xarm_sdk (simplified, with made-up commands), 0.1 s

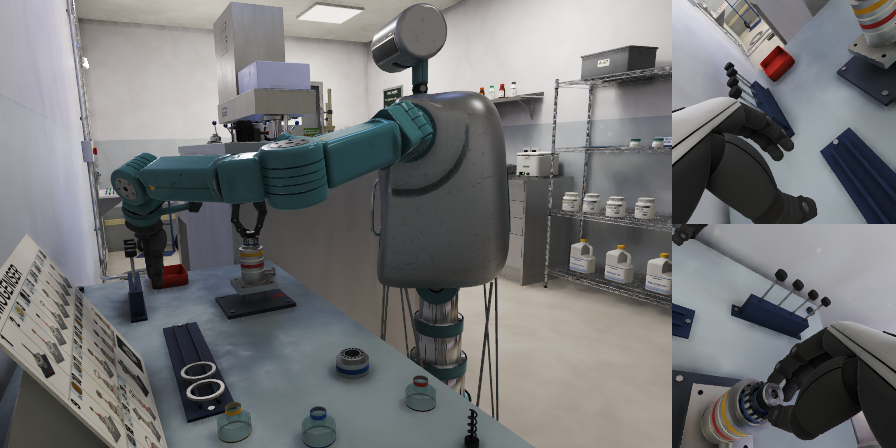R 446 153 188, -1 0 -100, 98 22 -1, 11, tips 8 34 123, 24 62 126, 6 57 123. L 498 431 153, 0 0 -100, -71 71 0, 52, tips 15 -13 125, 24 -80 126, 7 -80 126. Base. Camera -110 1109 393, 32 -93 -18, -95 -32 -3
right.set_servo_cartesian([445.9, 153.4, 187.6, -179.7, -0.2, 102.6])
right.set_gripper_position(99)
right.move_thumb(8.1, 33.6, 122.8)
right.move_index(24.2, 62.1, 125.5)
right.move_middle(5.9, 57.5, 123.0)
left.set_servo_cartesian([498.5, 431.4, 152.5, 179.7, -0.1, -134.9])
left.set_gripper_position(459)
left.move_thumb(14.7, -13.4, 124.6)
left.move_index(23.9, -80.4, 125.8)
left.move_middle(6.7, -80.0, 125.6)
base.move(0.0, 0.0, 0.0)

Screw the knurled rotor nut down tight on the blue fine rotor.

right.set_servo_cartesian([444.2, 156.5, 188.1, -180.1, -0.1, 99.1])
right.set_gripper_position(146)
right.move_thumb(9.1, 30.9, 123.4)
right.move_index(24.6, 62.0, 125.0)
right.move_middle(6.9, 64.8, 125.1)
left.set_servo_cartesian([498.1, 432.4, 152.4, 179.8, -0.1, -134.9])
left.set_gripper_position(462)
left.move_thumb(14.8, -13.1, 124.6)
left.move_index(23.9, -80.6, 125.8)
left.move_middle(6.7, -80.1, 125.5)
base.move(-0.1, 0.1, 0.0)
